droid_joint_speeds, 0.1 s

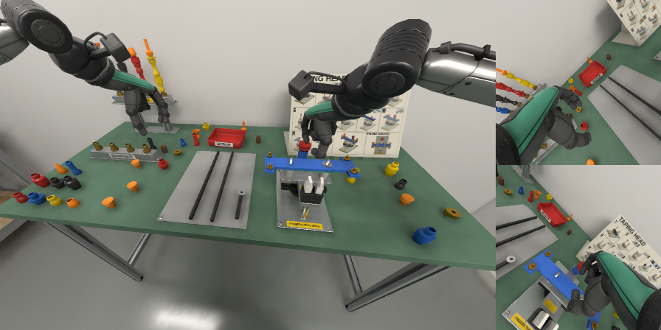R joints 109 49 -82 117 72 -80 57, 504 -94 175, -1 -1 -100, 97 22 -1, 19, tips 17 23 107, 17 70 108, 6 43 74, -10 40 66, -21 39 59. L joints 118 74 -86 108 86 -76 26, 527 305 215, -1 1 -100, -99 17 1, 56, tips 15 -11 125, 24 -82 126, 6 -82 125, -10 -40 66, -22 -39 59. Torso joints 206. Base. Head 7 31. Camera 165 11 408, 75 10 -65, 12 -99 -2

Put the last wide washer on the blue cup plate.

[0.05, -0.79, -0.01, -0.29, -0.14, -0.32, 0.57, 0.80, 0.000, 0.000, 0.000, 0.000, 0.000, 0.000, 0.000, 0.000, 0.000, 0.000, 0.000, 0.000, 0.000, 0.000, 0.000, 0.00, 0.00, 0.00, -0.01, 0.00, 0.00, -0.01, 0.41, 0.000, 0.000, 0.000, 0.000, 0.000, 0.000, 0.000, 0.000, 0.000, 0.000, 0.000, 0.000, 0.000, 0.000, 0.000, 0.000, 0.000, 0.000, 0.00, 0.00, 0.00]
